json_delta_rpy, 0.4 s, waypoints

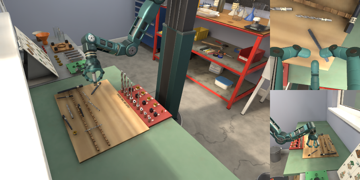R 510 96 69, 0 0 -100, -16 -99 0, 23, tips 0 -20 137, 17 10 137, -17 10 137. Base. Camera 667 969 657, -35 -72 -60, -91 42 1

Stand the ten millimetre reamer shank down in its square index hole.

{"arm": {"position": {"x": 2.2, "y": -0.7, "z": -60.8}, "rotation": {"roll": 0.0, "pitch": 0.0, "yaw": -0.8}, "thumb": {"thumb_x": 0.0, "thumb_y": 0.5, "thumb_z": 0.2}, "index": {"index_x": 0.1, "index_y": -0.4, "index_z": 0.1}, "middle": {"middle_x": 0.2, "middle_y": 0.1, "middle_z": 0.1}}, "base": {"forward": -0.1, "left": 0.0, "turn_left": 0.0}}
